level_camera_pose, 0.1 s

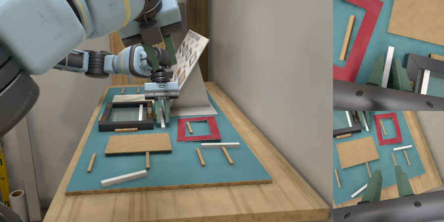R -7 104 589, 25 82 52, 96 -26 -5, 26. L -19 350 873, 3 87 -49, -100 -1 -8, 18. Base. Camera 384, -1 34 94, 100 2 0
R498526397525582552596474495026 L495588468503587451400499492018 B500500500

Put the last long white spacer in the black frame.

hold
